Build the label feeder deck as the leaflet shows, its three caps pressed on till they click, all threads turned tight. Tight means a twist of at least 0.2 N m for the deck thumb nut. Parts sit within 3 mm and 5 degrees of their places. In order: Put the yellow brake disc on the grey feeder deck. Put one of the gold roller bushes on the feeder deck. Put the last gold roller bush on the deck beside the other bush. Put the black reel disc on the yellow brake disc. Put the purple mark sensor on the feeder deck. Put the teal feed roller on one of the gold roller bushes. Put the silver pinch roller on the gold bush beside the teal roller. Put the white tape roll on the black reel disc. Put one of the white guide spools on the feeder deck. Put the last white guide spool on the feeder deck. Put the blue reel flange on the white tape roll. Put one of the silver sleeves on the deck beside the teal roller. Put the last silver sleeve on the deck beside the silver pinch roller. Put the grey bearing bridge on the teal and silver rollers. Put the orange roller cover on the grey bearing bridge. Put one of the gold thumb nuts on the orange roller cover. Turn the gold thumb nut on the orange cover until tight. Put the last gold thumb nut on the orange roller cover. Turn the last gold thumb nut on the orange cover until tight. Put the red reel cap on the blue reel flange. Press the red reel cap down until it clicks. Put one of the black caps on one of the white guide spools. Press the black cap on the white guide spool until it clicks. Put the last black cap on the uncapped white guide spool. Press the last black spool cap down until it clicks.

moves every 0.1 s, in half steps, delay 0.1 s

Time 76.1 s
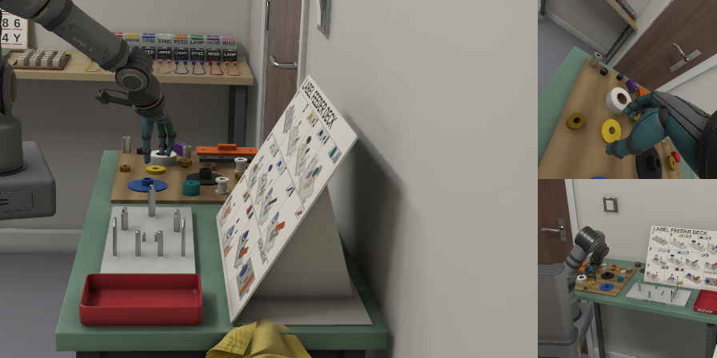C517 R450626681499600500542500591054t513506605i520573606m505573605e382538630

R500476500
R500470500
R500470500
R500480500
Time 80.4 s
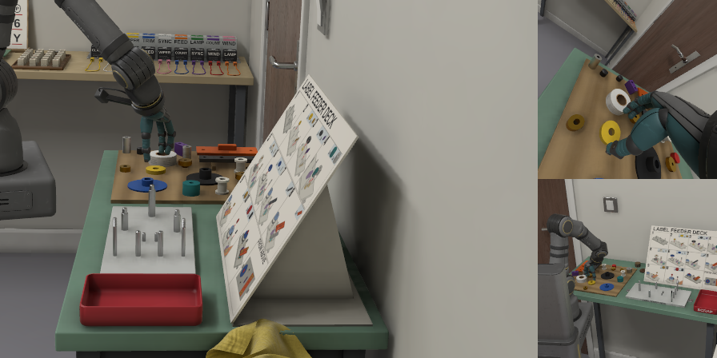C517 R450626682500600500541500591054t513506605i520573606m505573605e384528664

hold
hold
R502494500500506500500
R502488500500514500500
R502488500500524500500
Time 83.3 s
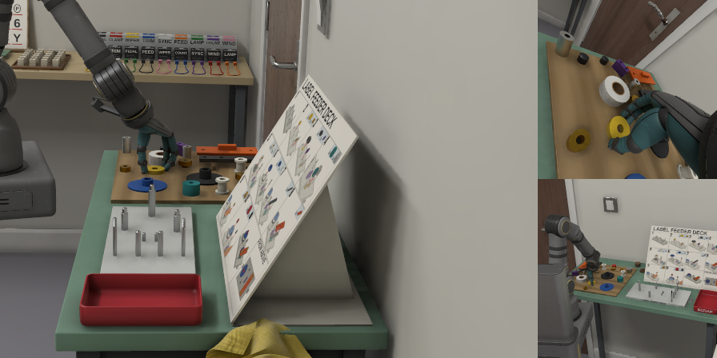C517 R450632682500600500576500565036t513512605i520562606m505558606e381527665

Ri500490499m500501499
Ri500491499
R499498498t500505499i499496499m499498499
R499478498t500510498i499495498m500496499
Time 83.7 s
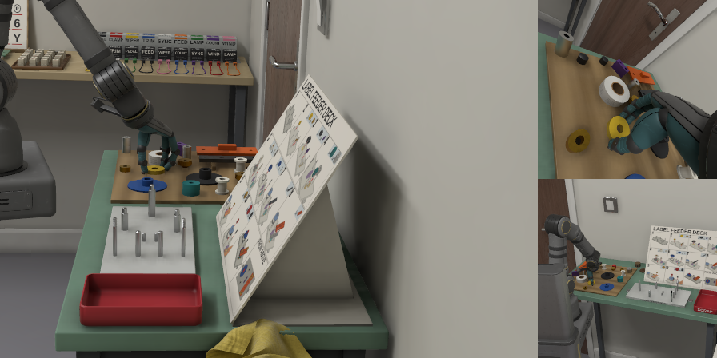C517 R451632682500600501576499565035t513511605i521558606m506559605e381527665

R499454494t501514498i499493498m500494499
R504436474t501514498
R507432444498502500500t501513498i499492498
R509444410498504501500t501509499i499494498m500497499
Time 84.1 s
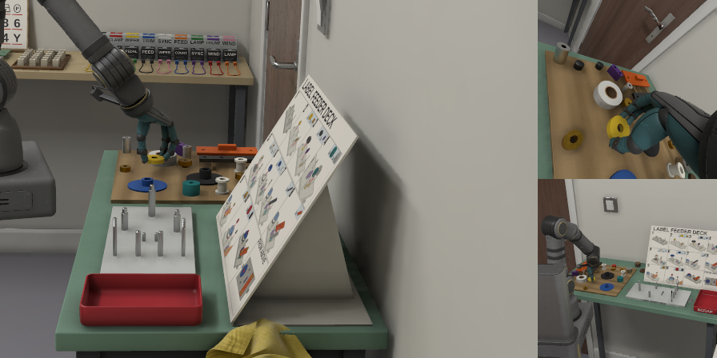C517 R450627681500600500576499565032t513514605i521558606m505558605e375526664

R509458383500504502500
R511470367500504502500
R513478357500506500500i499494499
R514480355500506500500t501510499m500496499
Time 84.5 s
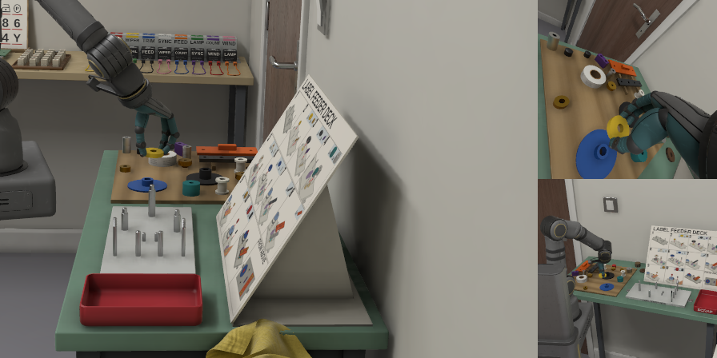C517 R452618664500600500577500563032t513513605i521558605m505558605e373526663

R514482355500506500500t501511499i499493499
R513482357t501513498i499492498m500495498
R513482357498506501500
R512486363
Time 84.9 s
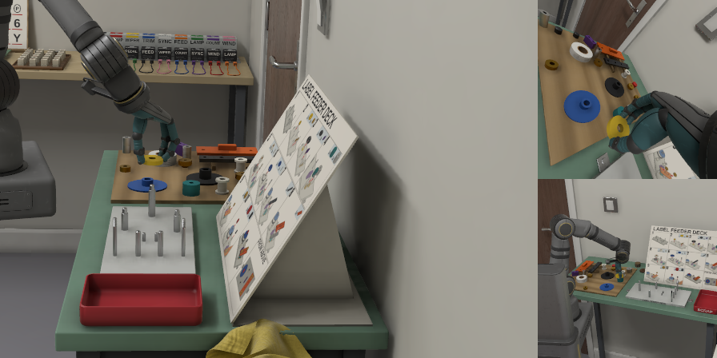C517 R454615639500600501579499561032t513513605i521558606m506557605e381527659

R511494375498506500500
R509508401
R506520430
R505520462500502500500
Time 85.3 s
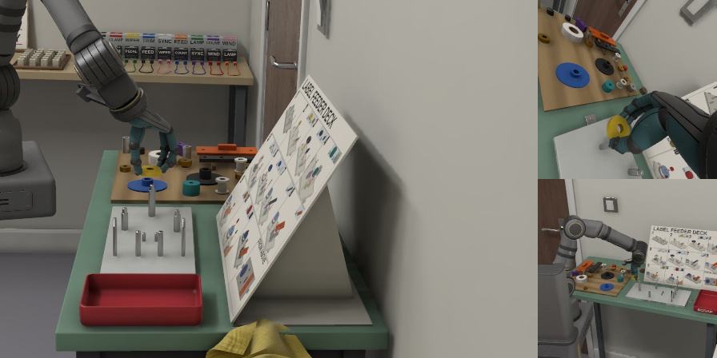C517 R456614616500600500581500558031t513513605i521557606m506557605e392531653

hold
Rt502509499i499495499m500497500
R502500500
Rm500497499
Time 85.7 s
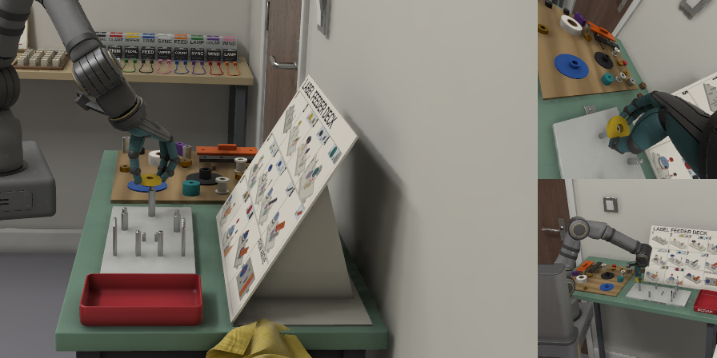C517 R456616613500600500582500558032t513513605i521558606m506557605e395533650

Ri499494499
R502498500
R506498499
R508498500
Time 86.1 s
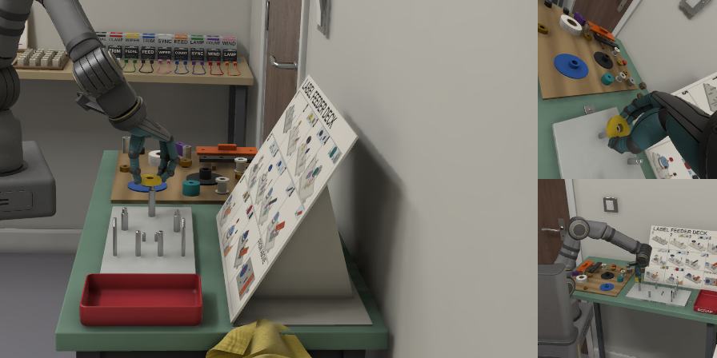C517 R456616613500600500582500558032t514513605i521558606m506557605e395533650

R508502500
R506504501
R502508500
R502512500
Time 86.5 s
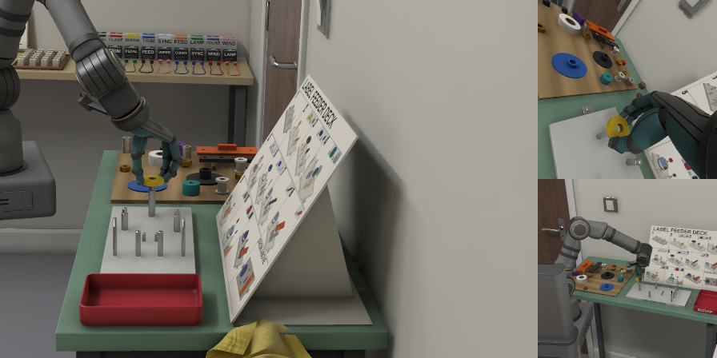C517 R457616613500600500582500558032t514513605i521558606m506557605e396533650

R500518500
R500526500
R500538500
R500546500
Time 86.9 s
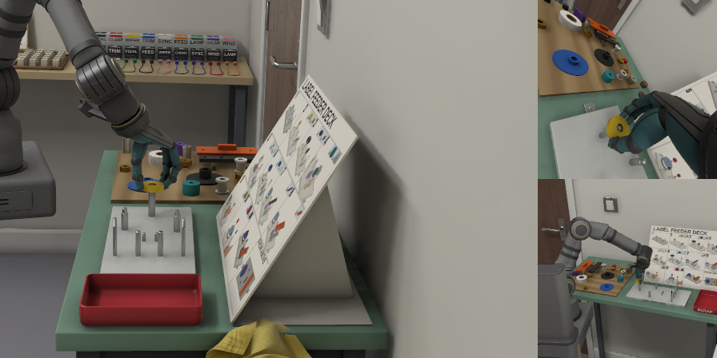C517 R457620613500600500582500558032t514513605i521558606m506557605e397534650

R500550500
R500550500
R501546502
R501536502
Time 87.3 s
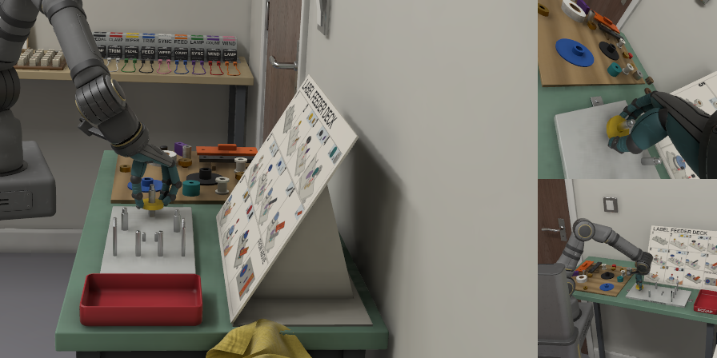C517 R457628613500600500582500558032t514513605i521558606m506557605e400536647

Rt500509499
hold
hold
Rt500508499i499495499
Rt500503500i500498500m500499500
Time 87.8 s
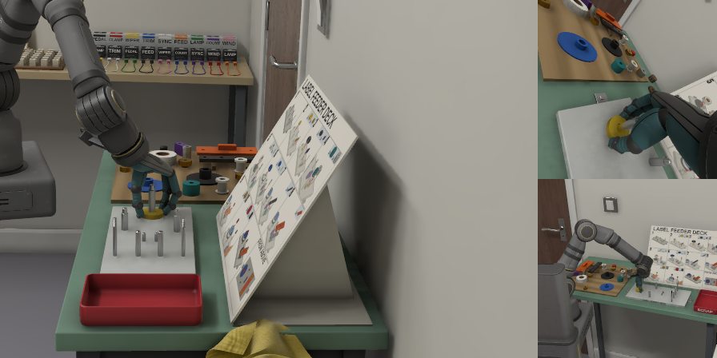C517 R457631613500600500582500558032t514513605i521558606m506557605e402537646

Rt500499500i500501500m500501500
Rt500499500i500502500m500502500
Rt500498500i500503500m500502500
Rt500498500i500504500m500503500
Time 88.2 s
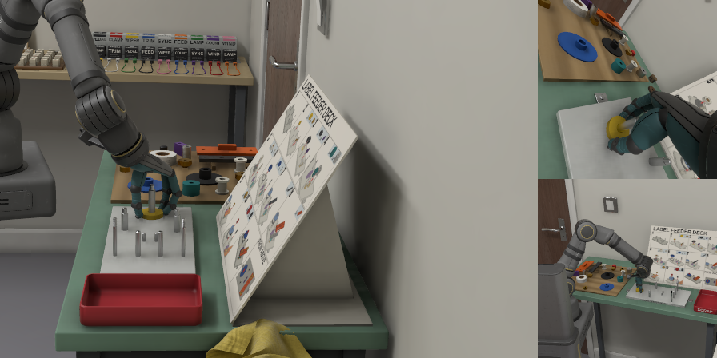C517 R457631613500600500582500558035t514511605i521558606m506558605e402537646

Rt500495500i500509500m500507500
Ri500513499m500509500
Rt499499499i499513499
Rt499502499i499509499
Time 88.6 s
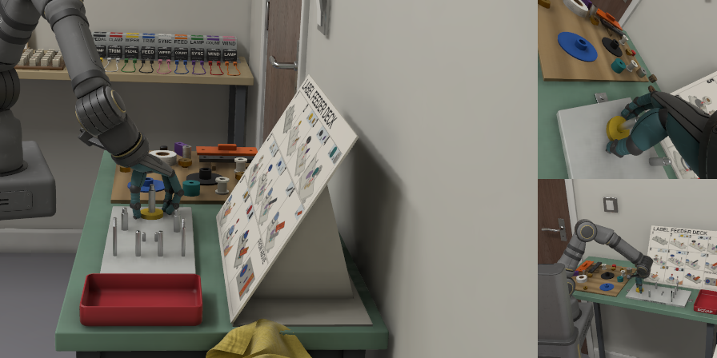C517 R457632613500600500582500558048t513507605i521568605m506566605e402537646

R500496500t499503500i499501500
R500476500i500497500
R500452500i500496500
R502428500i500497500
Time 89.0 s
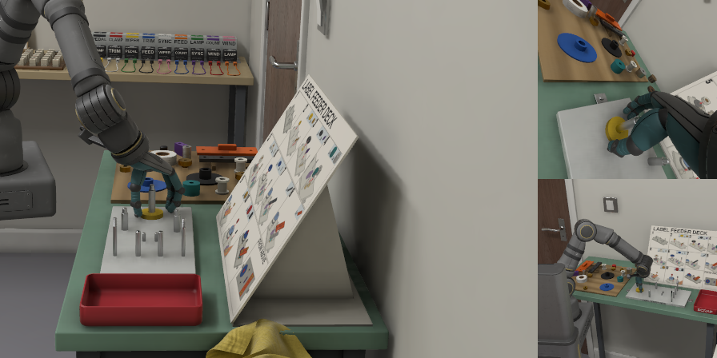C517 R457631613500600500582500558048t513509604i520572605m506568605e402537646

R503414503
R516416518500508500500
R531426536500516500500
R553450562500528500500
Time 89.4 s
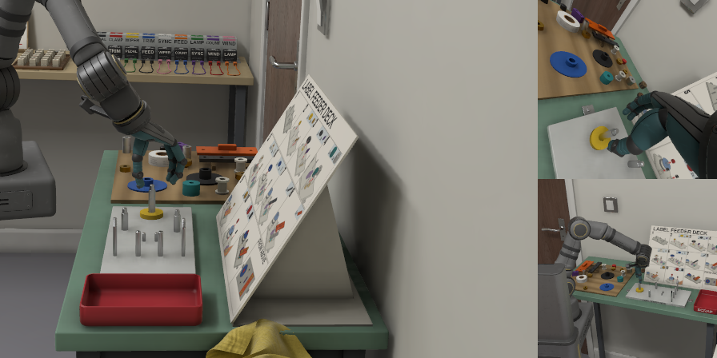C517 R458616614500600500583500556047t513510605i520569605m506568605e396533650

R569472580500538500500
R580492595500544500500
R587502603500546500500
R588506605500548500500
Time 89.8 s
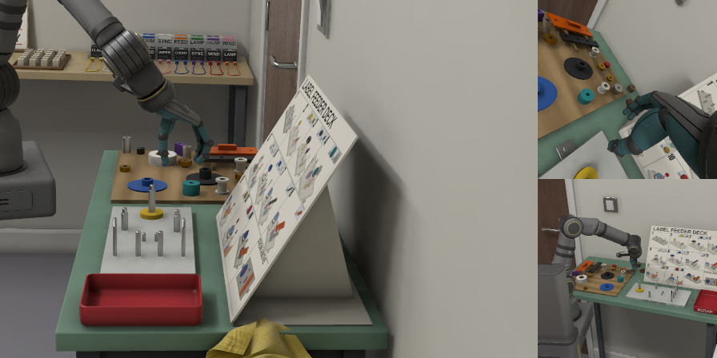C517 R470612627500600500593501537047t513510605i520569605m506568605e391530657

R590508606500548500500
R588508605500548498500
R588510605500548498500
R583512600500546498500
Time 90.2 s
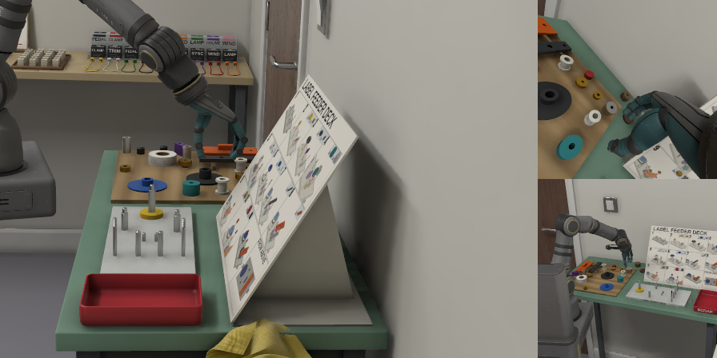C517 R482613643499600499599501514046t513510605i520569605m506568605e393530662

R577516590500542498500
R562524570500534498500
R543528551500524498500
R522524528500514498500
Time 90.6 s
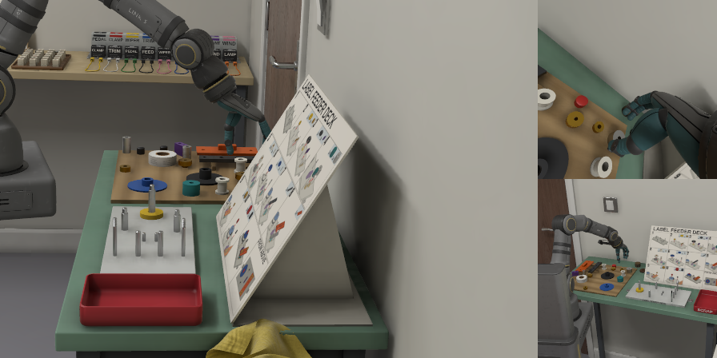C517 R495616658499600500599501490046t513510605i520569605m506568605e401534673

hold
hold
hold
hold
hold
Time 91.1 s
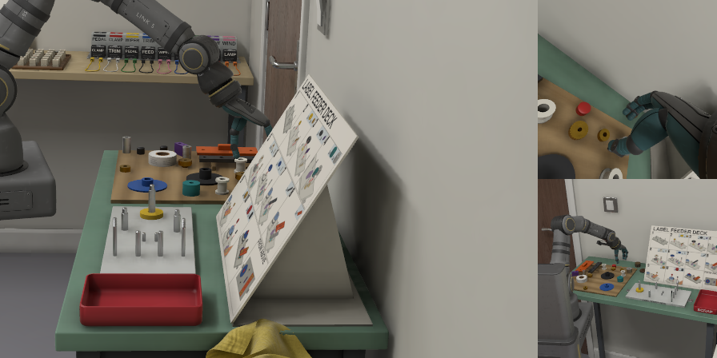C517 R498619662500600500599500483046t513510605i520569605m506568605e403536677

hold
R500502498
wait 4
R500512500t500505500i500495501m500495501
R500526500
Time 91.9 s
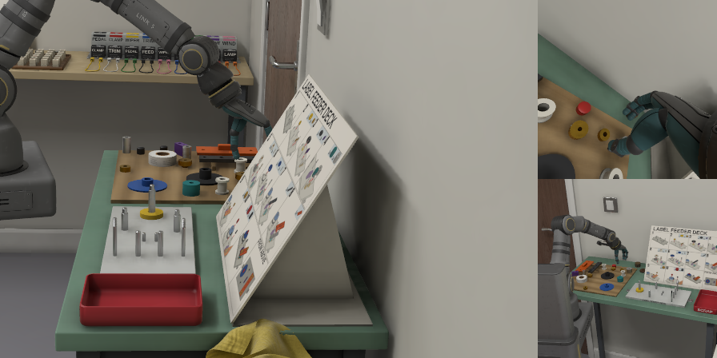C517 R498619662500600500599500483046t513510605i520569605m506568605e404536676

R498536500i500495500m500495500
R500538498t500504500i500494500m500494500
R500536500t500505500i500494500m500494500
R500532498m500495500
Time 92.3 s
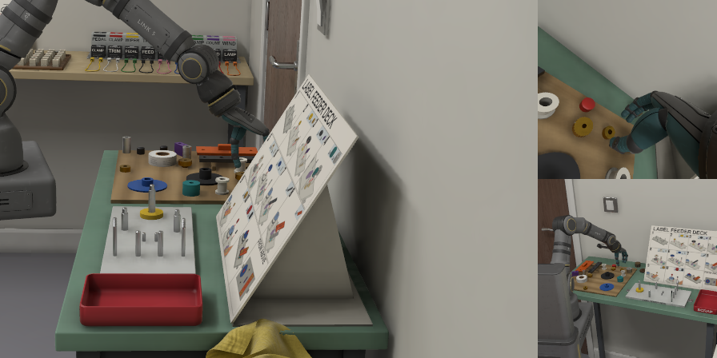C517 R498624662500600500599500483036t513515605i520563605m506562605e405537676

R500530500t500505500i500494500m500494500
R500526500t500505500i500494500m500494500
R500524500t500505500i500494500m500494500
R500520500t500506500i500494500m500494500
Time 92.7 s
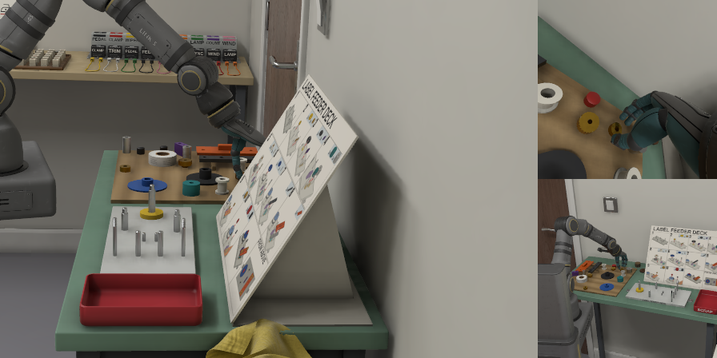C517 R498629662500600500599500483023t513520605i520556606m506555606e408539676

R500518500t500505500i500494500m500494500
R500514500t500506500i500499500m500499500
Rt500504499i500497499m500498499
Rt501508497i499495498m499496498
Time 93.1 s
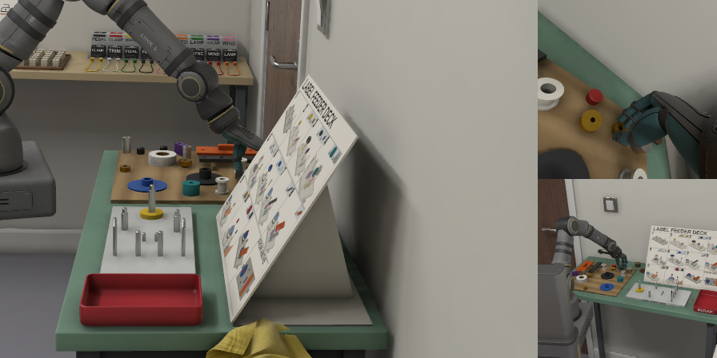C517 R498631662501600500599499483015t513524605i520551606m506550606e409539675

Rt501510497i499493498m499494498
Rt502511497m499494498
Rt502512497i499493498
R500498500
R500478500
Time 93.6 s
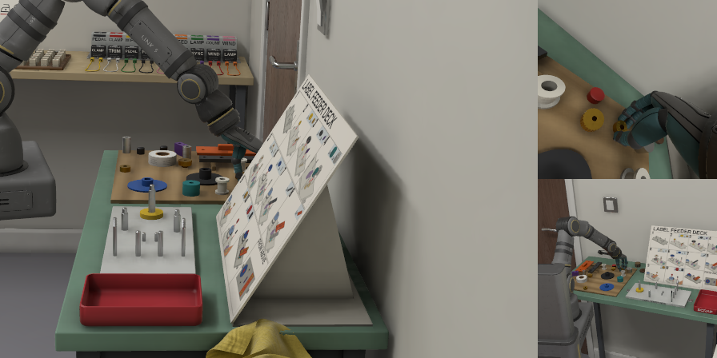C517 R498632662500600500599500483014t512524605i520551606m505550606e409540675

R499454498
R491430486500504500500
R479422466500506500500
R462436435500512502500
